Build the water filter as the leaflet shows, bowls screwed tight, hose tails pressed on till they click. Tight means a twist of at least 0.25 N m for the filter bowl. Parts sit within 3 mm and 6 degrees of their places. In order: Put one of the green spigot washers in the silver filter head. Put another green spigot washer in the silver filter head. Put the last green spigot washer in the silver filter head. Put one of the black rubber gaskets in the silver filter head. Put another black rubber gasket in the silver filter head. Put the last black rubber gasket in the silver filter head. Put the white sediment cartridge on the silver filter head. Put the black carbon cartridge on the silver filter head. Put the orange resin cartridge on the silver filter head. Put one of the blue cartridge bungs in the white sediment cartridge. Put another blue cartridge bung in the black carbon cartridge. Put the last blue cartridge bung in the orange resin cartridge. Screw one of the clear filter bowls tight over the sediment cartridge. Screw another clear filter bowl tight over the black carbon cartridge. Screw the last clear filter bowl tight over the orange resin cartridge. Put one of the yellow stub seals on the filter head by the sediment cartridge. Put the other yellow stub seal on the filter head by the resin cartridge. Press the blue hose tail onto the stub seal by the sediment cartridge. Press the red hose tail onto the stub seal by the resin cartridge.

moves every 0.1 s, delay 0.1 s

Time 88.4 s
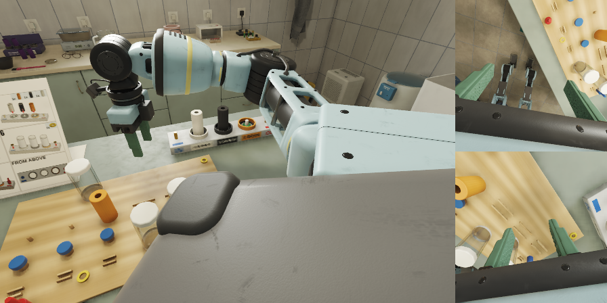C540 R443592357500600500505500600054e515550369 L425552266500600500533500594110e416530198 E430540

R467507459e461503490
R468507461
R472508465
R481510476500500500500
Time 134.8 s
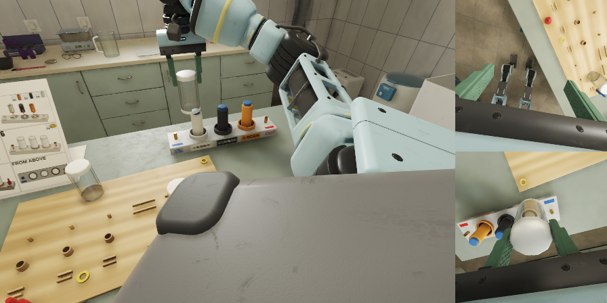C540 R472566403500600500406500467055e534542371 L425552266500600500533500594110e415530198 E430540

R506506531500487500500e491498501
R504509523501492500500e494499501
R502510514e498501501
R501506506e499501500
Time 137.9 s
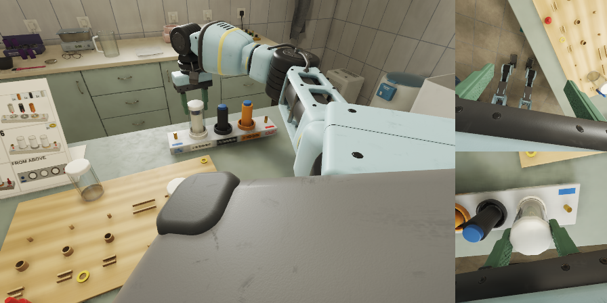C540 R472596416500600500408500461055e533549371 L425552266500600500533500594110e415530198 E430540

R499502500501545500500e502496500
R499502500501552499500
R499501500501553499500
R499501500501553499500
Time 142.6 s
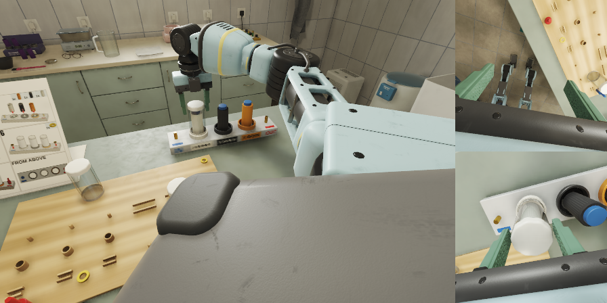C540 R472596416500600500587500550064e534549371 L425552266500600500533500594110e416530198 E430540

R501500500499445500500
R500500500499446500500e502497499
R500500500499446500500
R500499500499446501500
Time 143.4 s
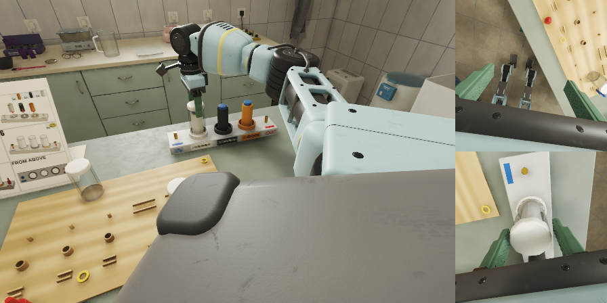C540 R472596416500600500442500581064e534549371 L425552266500600500533500594110e416530198 E430540

R500500500499446500500e500497500
R500500500499445501500
R500500500499445501500
R500501500500446500500
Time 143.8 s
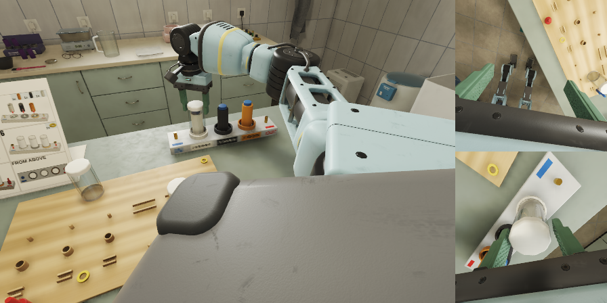C540 R472596416500600500401500511064e534549371 L425552266500600500533500594110e416530198 E430540

R500500500500446500500
R500500500499451500482
R500501500499476500500
R500501500500506500500
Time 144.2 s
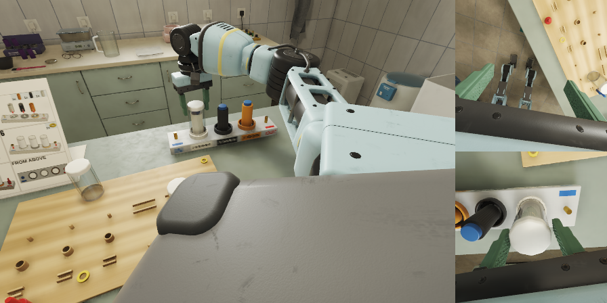C540 R472596416500600500419500442055e534549371 L425552266500600500533500594110e416530198 E430540

R499502500501532500500e501497500
R499502500501548500500
R499501500501554500500
R499501500501555500500
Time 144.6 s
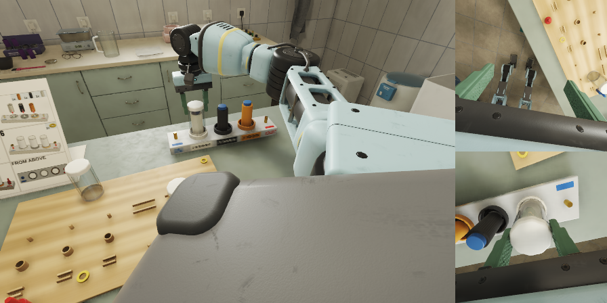C540 R472597416500600500401500490055e534549371 L425552266500600500533500594110e415530198 E430540

R499501500501555499500
R499501500501556499500
R499501500501556499500
R499501500501555499500e501496500
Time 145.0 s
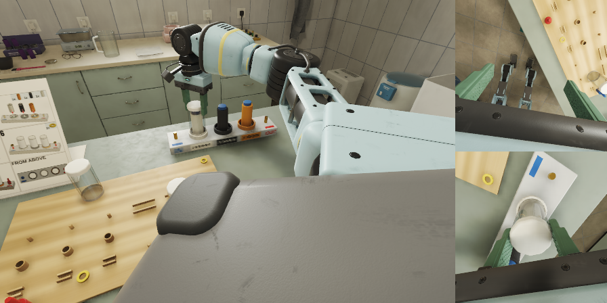C540 R472597416499600499426500567055e534549371 L425552266500600500533500594110e415530198 E430540

R499501500501555499500
R499501500501555499500
R498501500501555499500
R498501501501555499500
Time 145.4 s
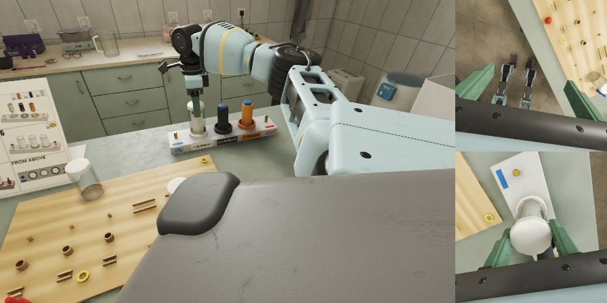C540 R473596416499600499500501600055e534548371 L426551266500600500533500594110e416530198 E430540

R498500501501555499500
R499500501501555499500
R499500501502555499500
R499500501502555498500e499497500
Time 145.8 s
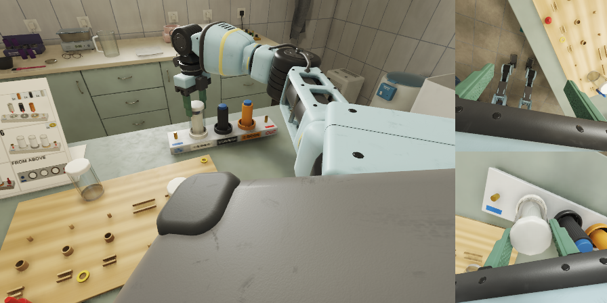C540 R473596416499600499574502567055e534549371 L426551266500600500533500594110e416530198 E430540

R499500501502555498500
R499500501502555498500
R499500501501556498500
R499500501501555498500
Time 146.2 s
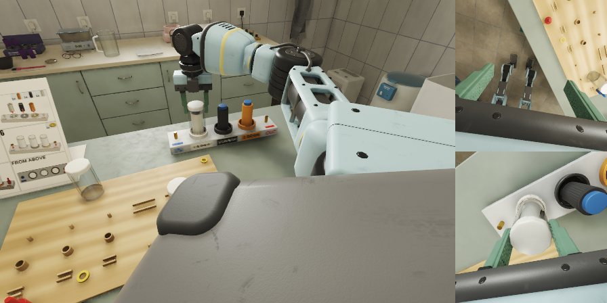C540 R472597416498600499599502489055e535549371 L426551266500600500533500594110e416530198 E430540

R499500501501555498500
R500500501500555498500
R500499501500555498500e497496500
R500499501500555498500
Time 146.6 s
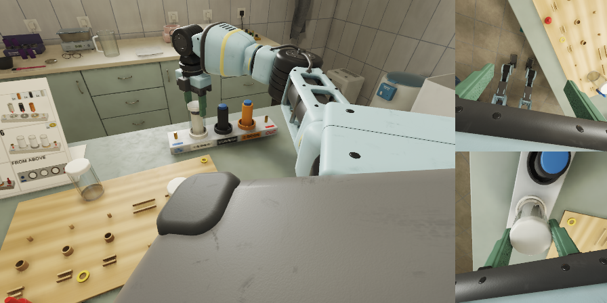C540 R472597416498600500559501419055e535549371 L426551266500600500533500594110e416530198 E430540

R500499501500556498500
R500499500500552498500
R500499500500532499500
hold
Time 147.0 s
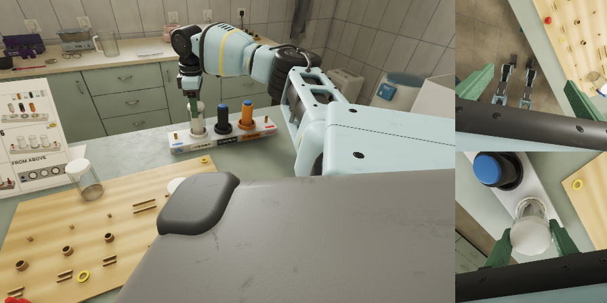C540 R472597416500600500485500401055e535549371 L425552266500600500533500594110e416530198 E430540

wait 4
R500498500
hold
hold
R500498500499493500514
R500498500499483500509
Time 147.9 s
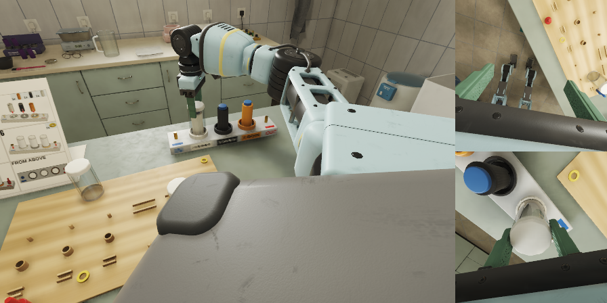C540 R472597416500600500483500401055e534549371 L425552266500600500533500594110e416530198 E430540

R500498500499466500500
R500501500500452499500
R500501500500447500500
R500500500499446500500e500497500
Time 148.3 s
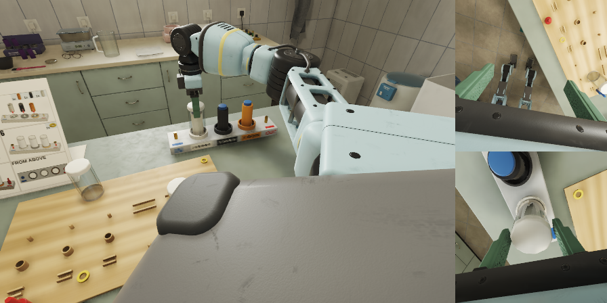C540 R472596416500600501540501408064e534549371 L425552266500600500533500594110e416530198 E430540

R500500500499445500500
R500500500499445500500
R500501500499446500500
R500500500499446500500
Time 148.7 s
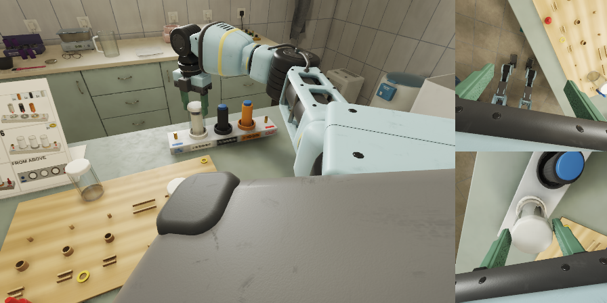C540 R472597416500600500595500468064e534549371 L425552266500600500533500594110e416530198 E430540

R500500500499445500500
R500500500499445500500
R500500500500445500500e502496500
R500500500500445500500
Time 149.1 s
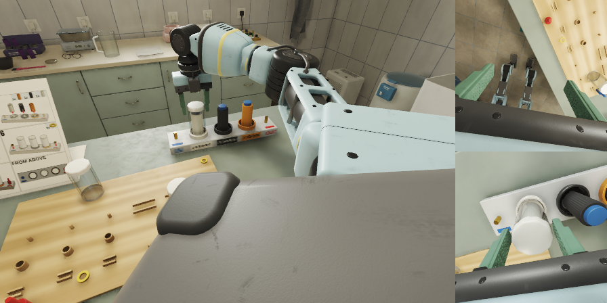C540 R472597416500600500587500549064e534549371 L425552266500600500533500594110e416530198 E430540

R500499500499446501500
R500500500499446500500
R501500500499446500500
R500500500499446500500
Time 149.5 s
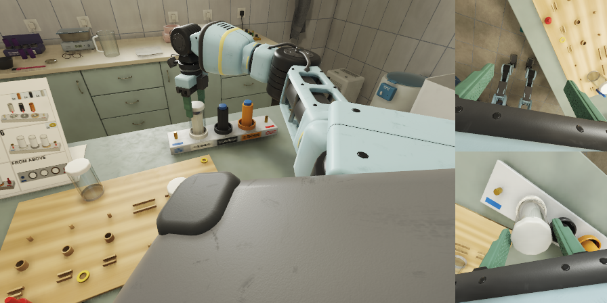C540 R472596416500600500522500598064e534549371 L426551266500600500533500594110e416530198 E430540

R500500500500445500500
R500500500500445500500
R500500500499446500500e500497500
R500500500499446500500
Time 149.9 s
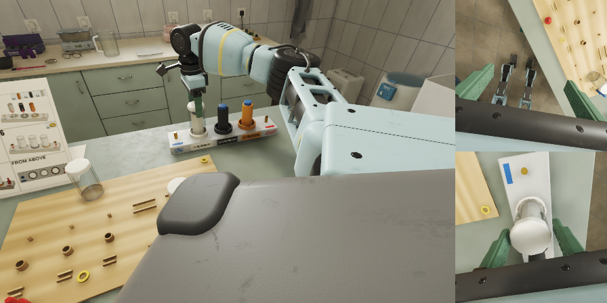C540 R472596416500600500442500582064e534549371 L426552266500600500533500594110e416530198 E430540

R500499500499445501500
R500500500499445500500
R500500500500446500500
R500500500500445500500
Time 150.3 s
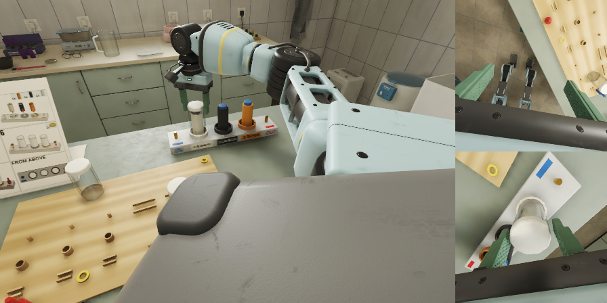C540 R472596416500600500401500512064e534549371 L426551266500600500533500594110e416530198 E430540

R500500501499445500500
R500500500499451500482e500497500
R500501500500477500500
R500501500500506501500
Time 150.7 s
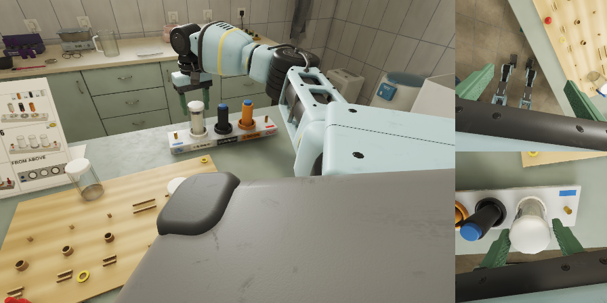C540 R473596416501600500419501442055e534548371 L426551266500600500533500594110e416530198 E430540

R499501500500531501500
R499501500500548500500
R499501500501554500500
R499501500501555500500
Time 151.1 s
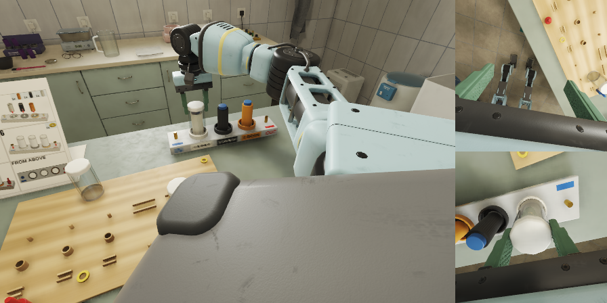C540 R472596416500600500401500490055e534549371 L426552266500600500533500594110e416530198 E430540

R499501500501555500500
R499501500501555500500e501498500
R499501500501555499500
R499501500501555499500
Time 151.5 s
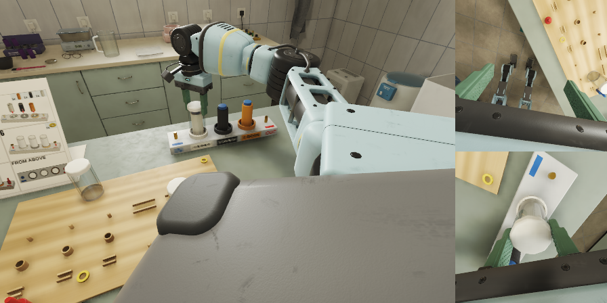C540 R472597416500600499426500567055e534549371 L425552266500600500533500594110e415530198 E430540

R498501500501555499500
R498501500501554500500
R498501501502555500500
R498500501502555499500e500497500
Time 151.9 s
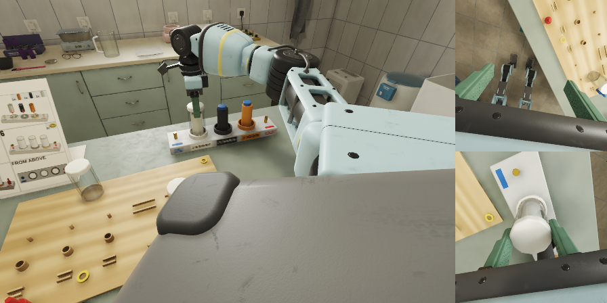C540 R472597416500600499500501600055e534550371 L425552266500600500533500594110e415530198 E430540

R498500501502555499500
R498500501502555499500
R498500501502555499500
R498500501502554498500
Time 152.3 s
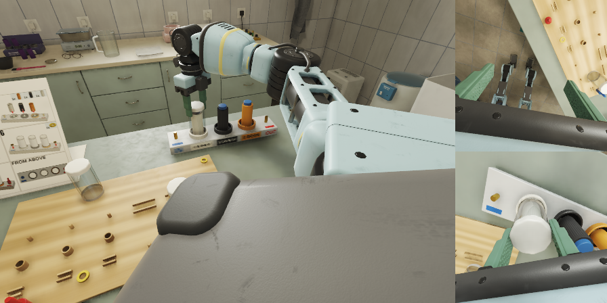C540 R472597416499600498575502566055e534549371 L425551266500600500533500594110e415530198 E430540

R499500502502554498500
R499500502502555498500e499497500
R499500502502555497500
R499500501501555497500
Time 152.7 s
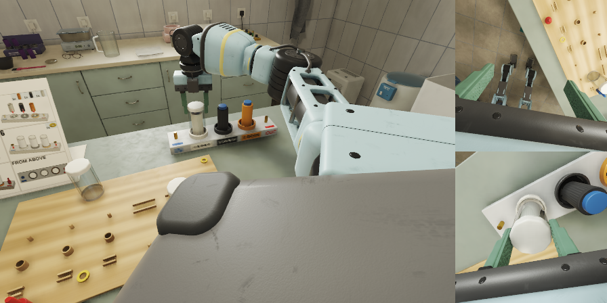C540 R472597416498600499599502489055e535549371 L425552266500600500533500594110e415530198 E430540

R499500501500555498500
R499500501500555498500
R500500501500555499500
R500500500500555499500
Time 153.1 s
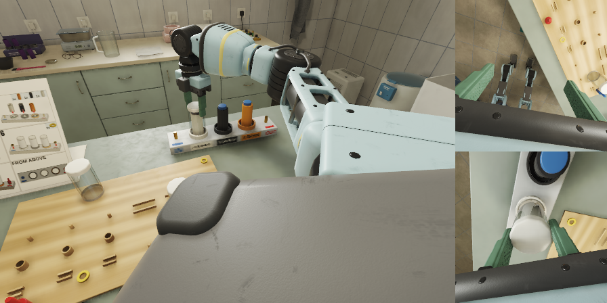C540 R472597416499600500558501419055e534550371 L425552266500600500533500594110e415530198 E430540

R500500501500555499500e498497500
R499499501500551499500
R499499501500531500500
R499499501500511500500
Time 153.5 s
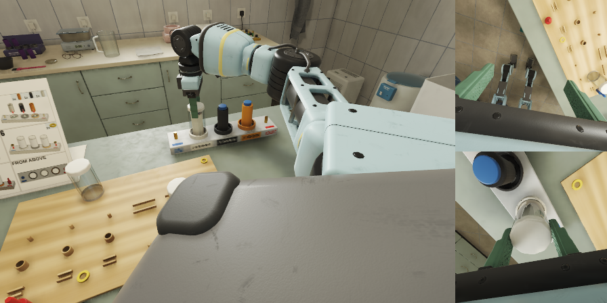C540 R472597416500600500486500401054e534549371 L425552266500600500533500594110e415530198 E430540

hold
hold
R500500500500500500500
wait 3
R499500500500491500515
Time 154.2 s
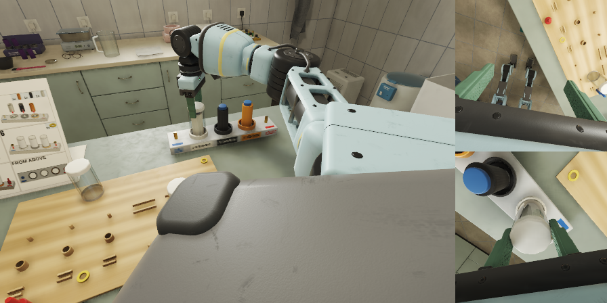C540 R472597416500600500481500402054e534549371 L425552266500600500533500594110e416530198 E430540

R499499500500481500509
R500499501500468500500
R500500501499456500500
R500500500499450500500
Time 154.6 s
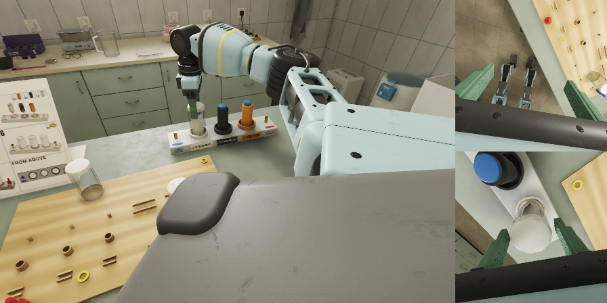C540 R472597416500600500518500402069e534549371 L425552266500600500533500594110e416530198 E430540

R500500500499449500500
R501500500499449500504
R500500500499449500500e500496500
R500500500499449501500
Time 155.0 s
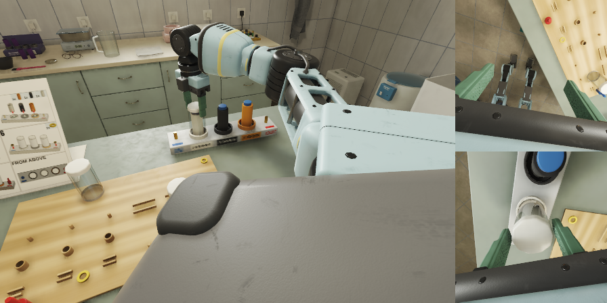C540 R472597416500600500582500443063e534549371 L425552266500600500533500594110e416530198 E430540

R500500500499449501500
R500500500500449500500
R500500500500449500500
R500500500499449500500
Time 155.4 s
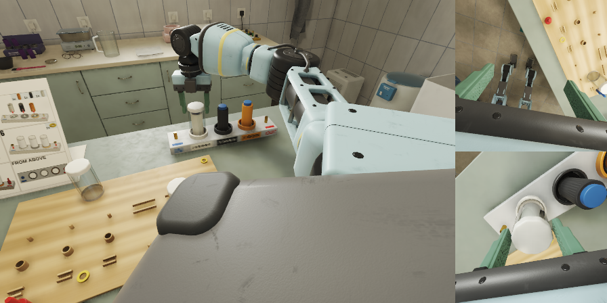C540 R472597416500600500598500518063e534549371 L425552266500600500533500594110e416530198 E430540

R500500500499449500500
R500500500500449500500
R500500500500449500500
R500500500499449500500e500497500
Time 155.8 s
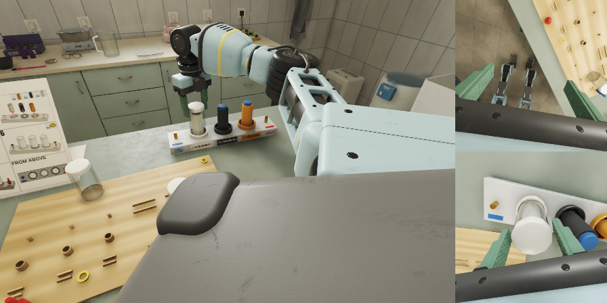C540 R472597416500600500557500582063e534550371 L425552266500600500533500594110e416530198 E430540

R500500500499449500500
R500500500499449500500
R500500500499450500500
R500500500500449500500
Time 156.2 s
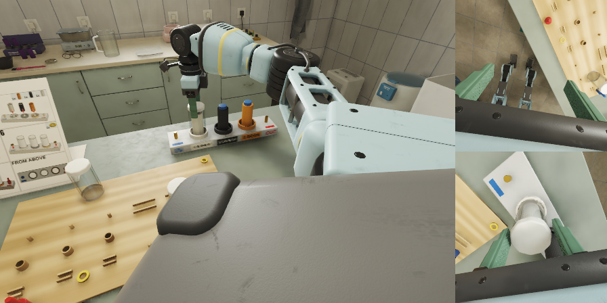C540 R472597416500600500483500598063e534549371 L426551266500600500533500594110e416530198 E430540

R500500500500449501500
R500500500499449500500
R500500500499449500500e499498500
R500500500499449500500
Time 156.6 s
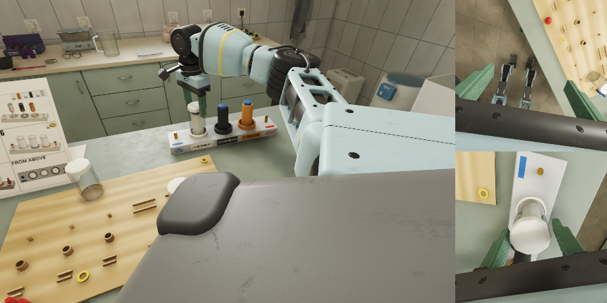C540 R472597416500600500418500557063e534549371 L426552266500600500533500594110e416530198 E430540

R501500500500454500482
R500502500500479500500
R499501501500507501500
R499501501500530501500
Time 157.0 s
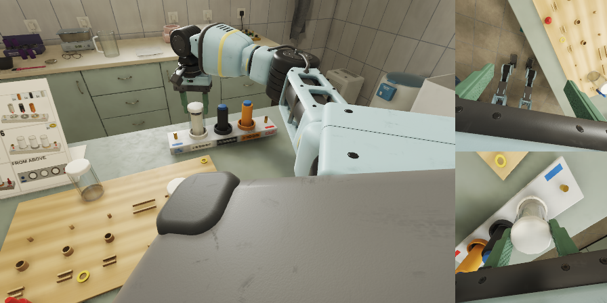C540 R472597416501600500401501514055e533550371 L425552266500600500533500594110e415530198 E430540

R499501501501544500500
R499501501501550500500e501497500
R499501501501551500500
R499501501501551500500
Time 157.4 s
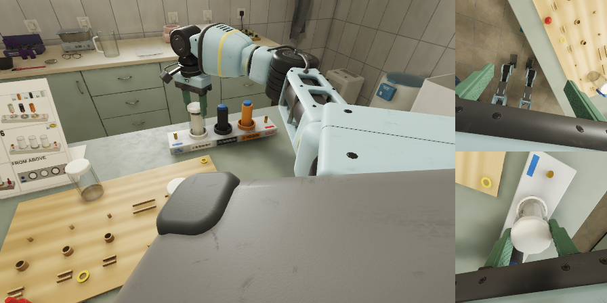C540 R472597416500600499430501571055e534549371 L425552266500600500533500594110e415530198 E430540

R499501501502551500500
R499501501502551500500
R499501501502551500500
R499501501502551500500
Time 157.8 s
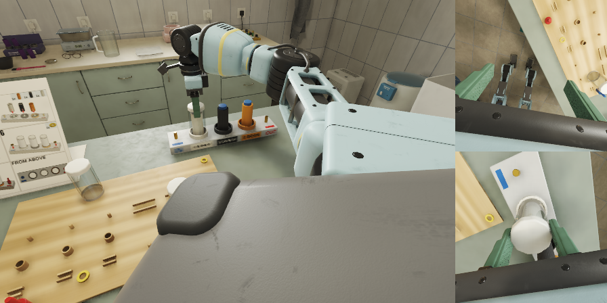C540 R473597416500600499499501600054e534549371 L426551266500600500533500594110e416530198 E430540

R499501501502551499500e500499500
R499501501502550499500
R499501501502548499500
R499500501502537498500
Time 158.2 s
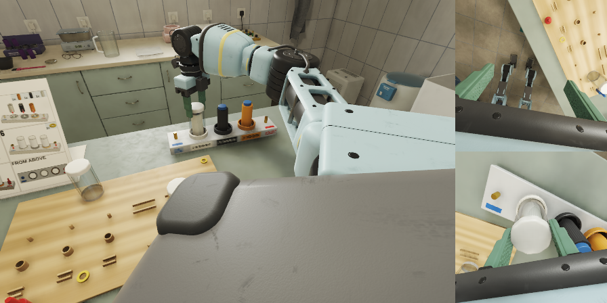C540 R472597416499600498569502573054e534550371 L425552266500600500533500594110e415530198 E430540

R499500501502525498500
R499500501502519498500
R499500501502518498500
R499500501502518498500
